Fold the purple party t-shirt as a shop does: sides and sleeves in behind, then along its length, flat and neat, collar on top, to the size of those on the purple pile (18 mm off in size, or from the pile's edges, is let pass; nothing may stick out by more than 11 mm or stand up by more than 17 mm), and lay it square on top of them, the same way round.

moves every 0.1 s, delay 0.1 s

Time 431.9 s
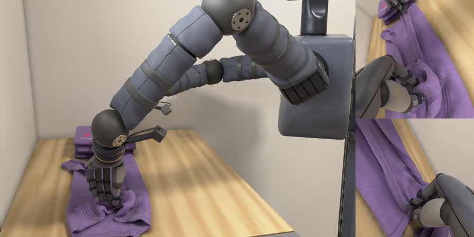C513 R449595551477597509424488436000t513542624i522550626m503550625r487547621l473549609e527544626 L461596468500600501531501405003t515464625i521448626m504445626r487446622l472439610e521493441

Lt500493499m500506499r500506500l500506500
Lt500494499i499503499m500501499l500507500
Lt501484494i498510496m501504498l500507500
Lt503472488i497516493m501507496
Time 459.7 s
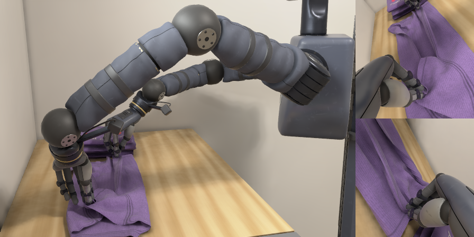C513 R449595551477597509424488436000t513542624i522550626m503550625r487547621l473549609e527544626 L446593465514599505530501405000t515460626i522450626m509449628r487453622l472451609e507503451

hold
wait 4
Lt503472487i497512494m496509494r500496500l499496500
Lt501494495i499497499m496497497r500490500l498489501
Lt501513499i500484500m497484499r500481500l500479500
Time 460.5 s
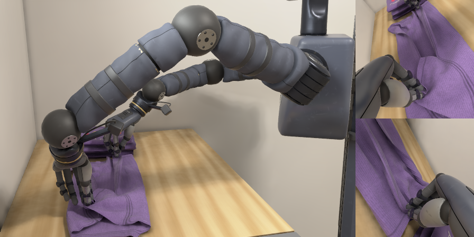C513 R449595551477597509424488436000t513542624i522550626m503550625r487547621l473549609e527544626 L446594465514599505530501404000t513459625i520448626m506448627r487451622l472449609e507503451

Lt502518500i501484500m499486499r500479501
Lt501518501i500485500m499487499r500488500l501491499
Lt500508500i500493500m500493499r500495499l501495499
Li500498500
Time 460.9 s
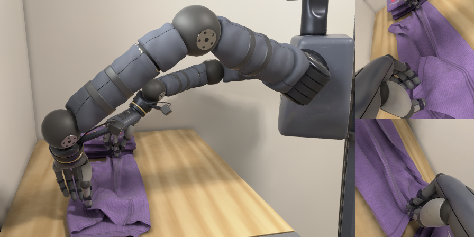C513 R449595551477597509424488436000t513542624i522550626m503550625r487547621l473549609e527544626 L446594465514599505530501404030t515476624i521431625m504432625r487430622l472430609e507503451

Lm500499500
hold
hold
Lt500499500
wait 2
L497497500499499501500t500507500i500493500m500493500r500493500l500493500
L494493499499499503500t500511500i500490500m500490500r500489500l500490500
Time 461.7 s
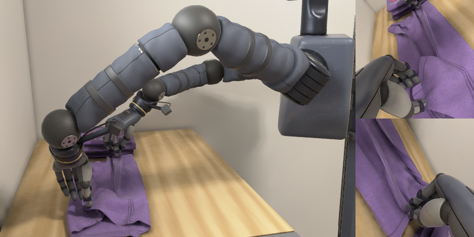C513 R449595551477597509424488436000t513542624i522550626m503550625r487547621l473549609e527544626 L446594465514599505530501405032t515476624i521430626m504430625r487429621l473427609e507503451

L492489498499497504500t500509500
L492488497498495504500l500496500
L496489496498491503500
L501491494499487502500
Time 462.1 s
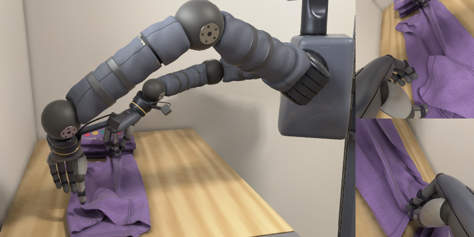C513 R449595551477597509424488436000t513542624i522550626m503550625r487547621l473549609e527544626 L442589464508600503535500406051t515486624i521420626m504420625r487419621l472417609e508500450

L505492493499485502500e515481496
L507493493498485502500
L509493493498485502500
L510494493498485502500
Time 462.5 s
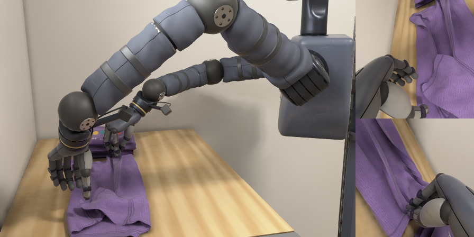C513 R449595551477597509424488436000t513542624i522550626m503550625r487547621l473549609e527544626 L444586461504600502555500417051t515486624i521420626m504420625r487419621l472417609e514493449

L510495493498485502500
L509496494499485502500
L509498494499485502500
L509499494498485501500
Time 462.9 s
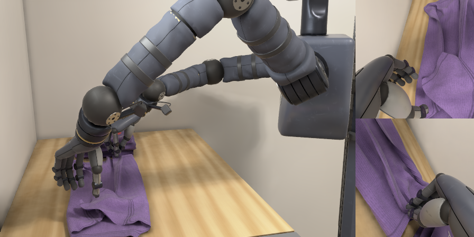C513 R449595551477597509424488436000t513542624i522550626m503550625r487547621l473549609e527544626 L448584458501600501573500431051t515486624i521420626m504420625r487419621l472417609e522486447

L508499495499485500500
L507499495500485500500
L507500495500485500500
L507500495499485500500
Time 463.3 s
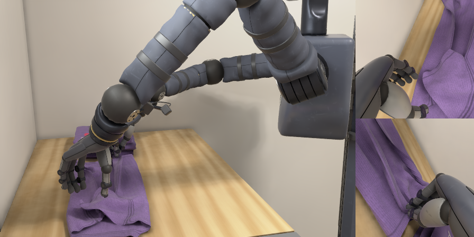C513 R449595551477597509424488436000t513542624i522550626m503550625r487547621l473549609e527544626 L452584455500600500586500450051t515486624i521420626m504420625r487419621l472417609e527481446

L507500496499485500500
L507501496500484500500
L507501496500485500500
L507501496500485500500
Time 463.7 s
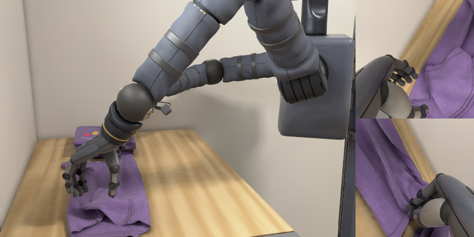C513 R449595551477597509424488436000t513542624i522550626m503550625r487547621l473549609e527544626 L455584454500600500596500471051t515486624i521420626m504420625r487419621l472417609e530478447

L507502496500485500500
L507502496500485500500
L507503497500485500500
L507503497500485500500
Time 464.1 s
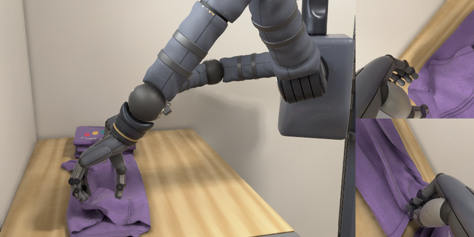C513 R449595551477597509424488436000t513542624i522550626m503550625r487547621l473549609e527544626 L457585452500600500600500494051t515486624i521420626m504420625r487419621l472417609e533477446

L506503498500486500500
L505503498500489500500
L504503499500492499500
L502502499500495499500
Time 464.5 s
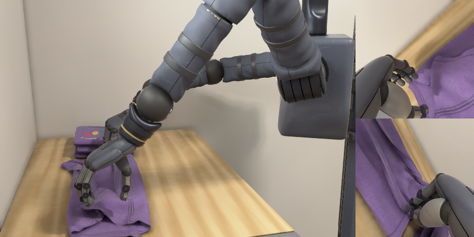C513 R449595551477597509424488436000t513542624i522550626m503550625r487547621l473549609e527544626 L460586451500600500599500511051t515486624i521420626m504420625r487419621l472417609e535477444

L501501500499497500500
hold
hold
hold
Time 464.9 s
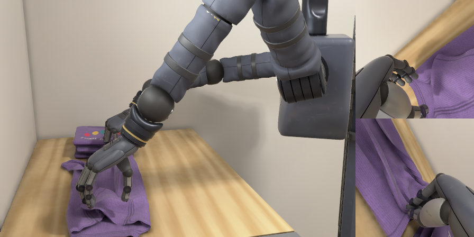C513 R449595551477597509424488436000t513542624i522550626m503550625r487547621l473549609e527544626 L460587451500600499599500517051t515486624i521420626m504420625r487419621l472417609e534477444

Li500499500
Lt500506501i500491499m500496500
Lt499522499i500475495m500484499r500491500l500496500
Lt499536492i500464489m500466492r500478497l499485496
Lt500538485i500466486m500459485r501466491l498474489
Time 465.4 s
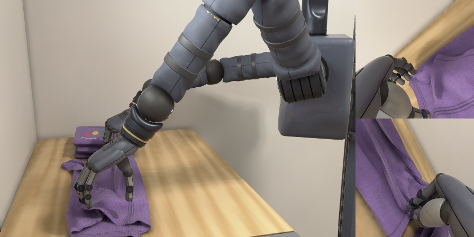C513 R449595551477597509424488436000t513542624i522550626m503550625r487547621l473549609e527544626 L460587451500600499599500516081t515501625i521402623m504408624r487413621l472414609e534477445

Lt499527484m500472487r501467488l499471483
Lt500513490i500487492m500486493r500473486l499476481
Lt501504495m500493496l499486487
Lt501502497l499493492
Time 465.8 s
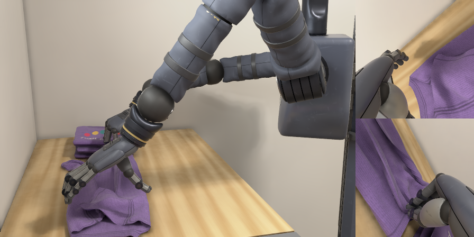C513 R449595551477597509424488436000t513542624i522550626m503550625r487547621l473549609e527544626 L460587451500600499599500516096t514535609i521374610m504374611r488376609l471382592e534477445

Lt500497503i500505504m500504504r500505504l501504504
L500501500t500488509i500513510m500512510r500512510l502509510
Lt500489509i500513510m500513510r500512509
R500500499 L500503501t500490507i500513509m500513509r500512508l501509508
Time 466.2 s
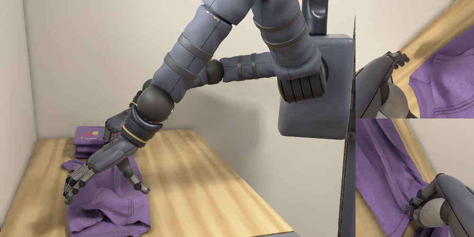C513 R449595551477597509424488436000t513542624i522550626m503550625r487547621l473549609e527544626 L460587451500600499599500516096t515528613i521379615m504378616r487378612l471383593e534477444

L499504501501499500500i500513507m500513507r500512507l500511508
R501501498 L500505501t500496502i500513506m500513505r500511506l500510507
R501501498 L500505501500499500500t500496502i500512504m500513502r500510504l500509506
R501501498 L500505501500499500500t500494503i500509502m500509501r500510502l501507504
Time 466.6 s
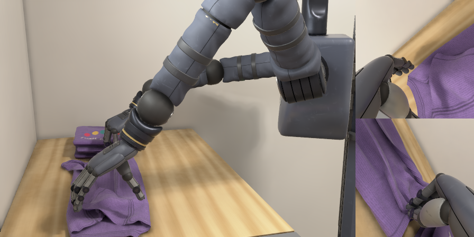C513 R449595550477597508424488436000t513542624i522550626m503550625r487547621l473549609e527544626 L460589451500600500598500517096t515520619i521396624m504395625r487393621l472396602e534479443

R500500499501500501500 L500506501500499500500t500492504
R500500499 L500506501500499501500t500489504r500504500l500499500
R500500498 L500506501t500489503
R501501498 L500505501500499500500t500498501i500502501m500501500l500501501
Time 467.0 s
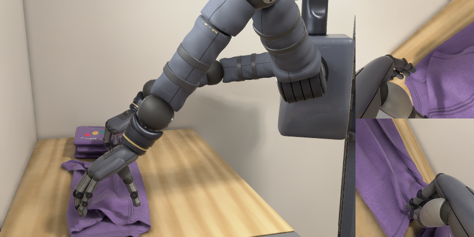C513 R449595550476597509424487436000t513542624i522550626m503550625r487547621l473549609e527544625 L460592451500600500598500519092t515509624i521403625m504402625r487401622l472399604e533482440

R501501499 L500505501t500488503i500507501m500504500
R500501499 L500506501500499500500t500497500i500499500m500500499
R500501498 L500506500m500499500
L500506500i500496499
